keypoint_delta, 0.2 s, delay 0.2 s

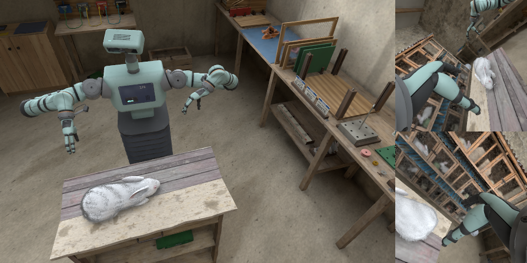R -535 817 733, 7 96 -28, 20 -29 -94, 81, tips 13 -10 103, 18 89 104, 3 90 105. L -28 776 925, -25 94 -22, 70 33 63, 81, tips 13 10 103, 18 -89 104, 3 -89 105. Base. Camera 1241, 0 71 71, 100 0 0

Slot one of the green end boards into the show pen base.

R505499502499499499499499499t500500500i500500500m500500500 L505501502499500499500499499 B490561560
